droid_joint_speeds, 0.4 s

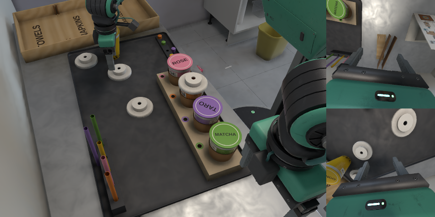R joints 82 35 -86 84 -97 88 -114, 668 -197 899, 0 -1 -100, 29 96 -1, 69. L joints 101 69 -84 99 97 -106 30, 548 452 1097, 0 -1 -100, 1 100 -1, 99. Torso joints 610. Camera 764 569 1516, -22 -61 -76, -94 35 -1

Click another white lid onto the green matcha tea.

[-0.08, 0.08, 0.00, -0.48, -0.02, -0.12, -0.30, 0.38, 0.00, 0.00, 0.00, 0.00, 0.00, 0.00, 0.00, 0.10, 0.000]
